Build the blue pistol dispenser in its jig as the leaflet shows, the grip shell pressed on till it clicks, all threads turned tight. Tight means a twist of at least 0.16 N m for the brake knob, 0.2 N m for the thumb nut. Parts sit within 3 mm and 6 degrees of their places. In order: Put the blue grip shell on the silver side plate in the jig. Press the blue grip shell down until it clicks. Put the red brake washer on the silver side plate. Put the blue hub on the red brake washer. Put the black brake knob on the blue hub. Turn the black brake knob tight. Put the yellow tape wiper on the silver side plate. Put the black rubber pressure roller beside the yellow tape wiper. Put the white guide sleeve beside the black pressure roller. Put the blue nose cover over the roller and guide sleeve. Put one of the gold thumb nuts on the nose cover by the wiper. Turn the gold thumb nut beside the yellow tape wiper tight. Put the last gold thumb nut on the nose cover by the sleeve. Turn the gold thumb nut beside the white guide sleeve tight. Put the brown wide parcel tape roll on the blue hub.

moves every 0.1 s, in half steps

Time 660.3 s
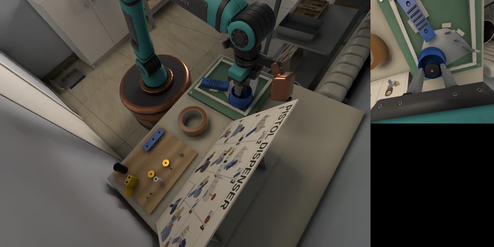C560 R526632352500600500567500574041

R498498502500432500500
R498498502500390500500
R500498502500366500500
R500498500500358500500
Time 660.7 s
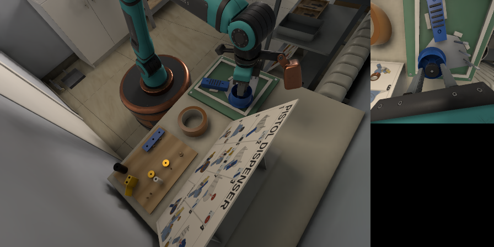C560 R526632352500600500525500597041

R500498500500356500500
R498498500500354500500
R498498502500354500500
R498496502500354500500
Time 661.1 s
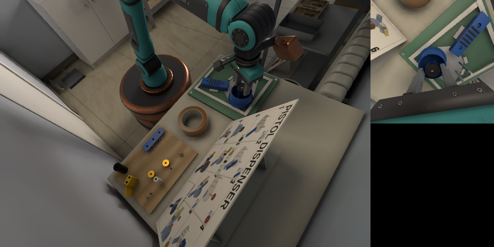C560 R526632352500600499447501585041

R498496502502354500500
R498498500502354502500
R498498500500354502500
R500498500500356502500
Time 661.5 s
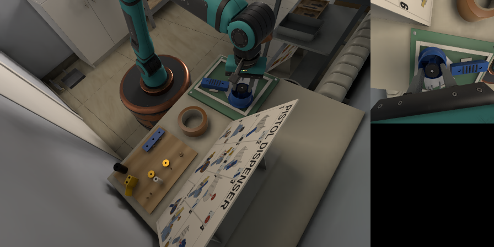C560 R526632352500600500402500518041

R500498502500356500500
R498498502500380500500
R498498502500422500500
hold
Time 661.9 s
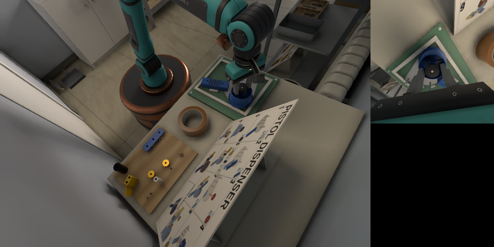C560 R526632352501600499413500451041

hold
R500498502500498502460
hold
hold
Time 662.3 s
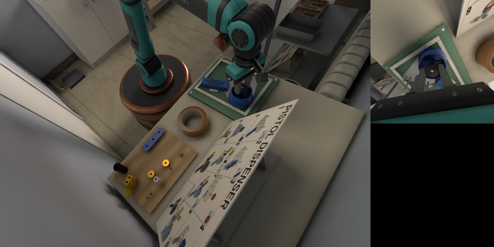C560 R526632352500600500416500446032

hold
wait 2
R498498500500546500500
R498498500500592500500
R498498500500630500500
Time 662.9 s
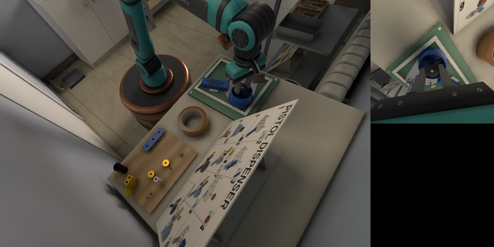C560 R526632352500600500407500464032

R498498502500642500500
R498498502500644500500
R498498502500646500500
R498498502500646500500
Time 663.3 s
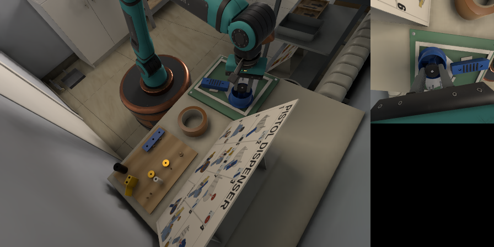C560 R526632352500600500409500542032

R498498502500646500500
R498498502500644500500
R498498502498644500500
R498498502498646500500
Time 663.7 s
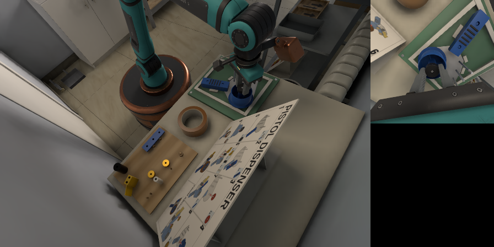C560 R526632352500600500468500595032

R498498502498646500500
R498498500500646500500
R498498500498638500500
R498498500498600500500
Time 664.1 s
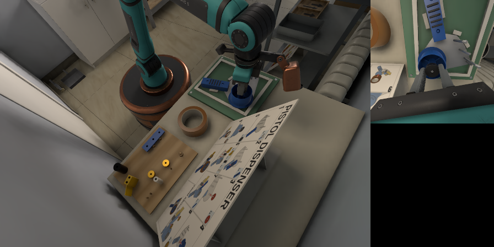C560 R526632352500600500548500588032

hold
R498498502500520500500
hold
hold
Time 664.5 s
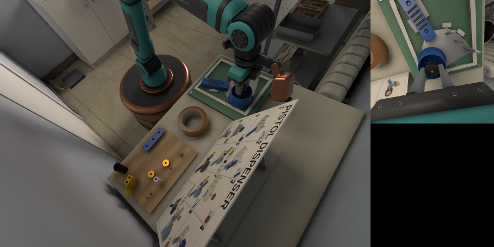C560 R526632352500600500567500574032

hold
R498498502500500500510
R498498502500500500508
hold
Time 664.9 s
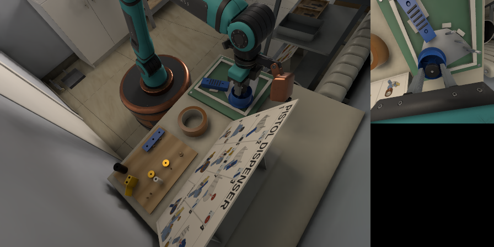C560 R526633352500600500567500574040

hold
R500498502498476500500
R500498502500432500500
R500496502500390500500
R498496500500366500500
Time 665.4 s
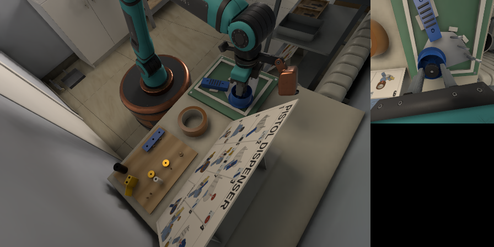C560 R526633352500600500544500590040

R498496500500358500500
R498498500500354500500
R498498502500354500500
R498498502502354500500
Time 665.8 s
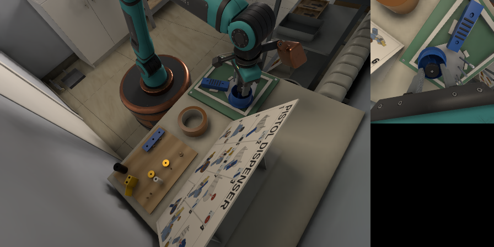C560 R526633352500600499465501594040

R498498502502354500500
R498498500502354500500
R500498500500354500500
R500496502500356500500
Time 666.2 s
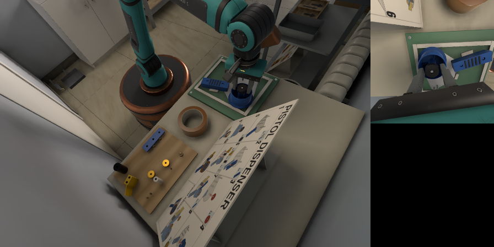C560 R526633352501600500408501538040

R500496502500356502500
R498498502500356502500
R498498502500380502500
R498498502500422500500
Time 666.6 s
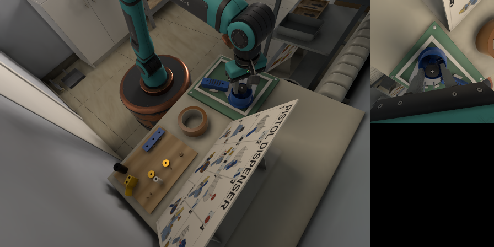C560 R526633352500600500408500461040

hold
hold
R500498500500498500460
hold
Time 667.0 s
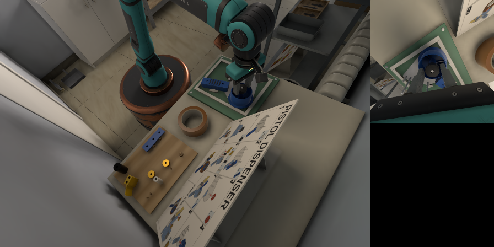C560 R526632352500600500416500446036

hold
hold
R498498502
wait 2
R498498502500546500500
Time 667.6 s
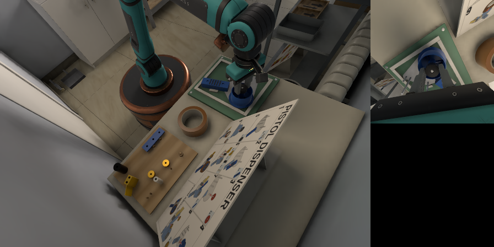C560 R526633352500600500415500447033

R498498502500592500500
R498498502500630500500
R498498502500642500500
R498498502500644500500
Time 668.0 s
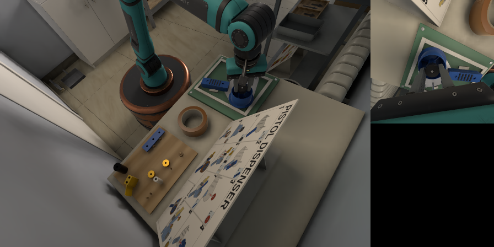C560 R526633352500600500401500513033

R498498502500644500500
R498498502500644500500
R498498502500646500500
R498498502500646500500
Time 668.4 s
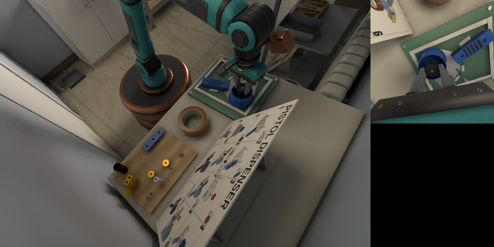C560 R526633352500600500441500581033

R498498502500646500500
R498498502500646500500
R498498502500646500500
R498498502500646500500
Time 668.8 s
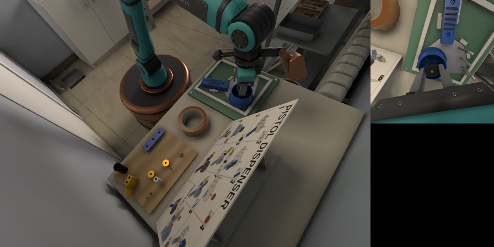C560 R526633352500600500519500598033

R498498502498638500500
R498498502500600500500
hold
R498498502500520500500
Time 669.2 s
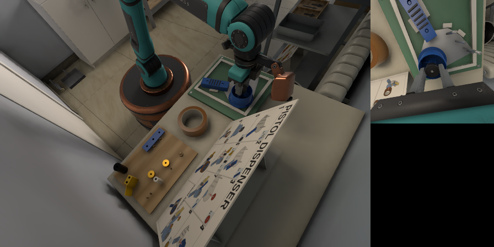C560 R526633352500600500567500575033

hold
hold
hold
R498498502500500500510
R498498502500500500508
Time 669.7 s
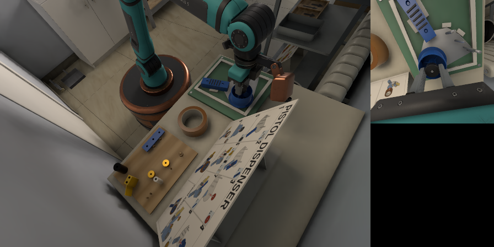C560 R526633352500600500567500574034

hold
hold
R500496500500476500500
R500496500500432500500
